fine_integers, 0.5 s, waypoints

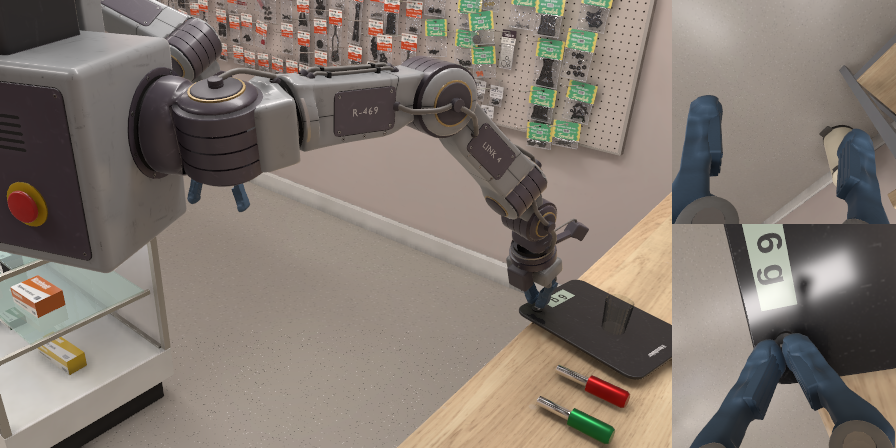R 421 -562 43, 29 -18 -94, -52 -86 0, 0. L 306 -56 186, 0 0 -100, 0 -100 0, 72. Base. Camera -538 -545 636, 84 29 -46, 33 -94 1
42099,-56200,4343,28903,-8033,5146,49,30630,-5581,18628,31414,-4,-1,7200,0,0,0

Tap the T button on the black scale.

36777,-53023,13448,28953,-8042,5092,5927,30636,-5593,18648,31415,-3,2,7200,-8,-3,2
